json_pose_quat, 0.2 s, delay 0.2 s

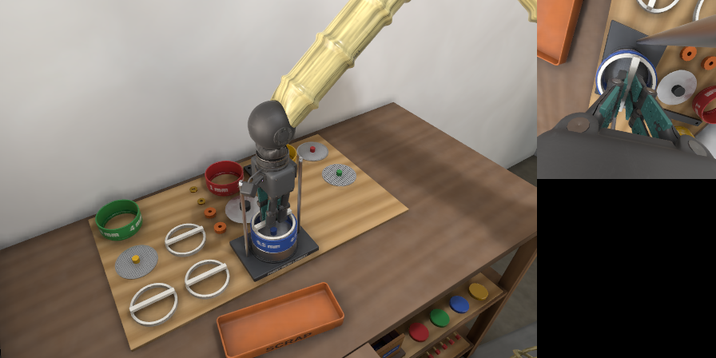R 713 -39 119, 0 0 -100, 88 -48 0, 9. Base. Camera 424 496 748, 37 -66 -65, -88 -47 -3
{"arm": {"position": [0.713, -0.039, 0.119], "rotation": [0.001, 0.861, 0.509, 0.002], "gripper": 0.009}, "base": [0.000, 0.000, 0.000]}

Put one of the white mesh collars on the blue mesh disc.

{"arm": {"position": [0.712, -0.039, 0.093], "gripper": 0.000}}
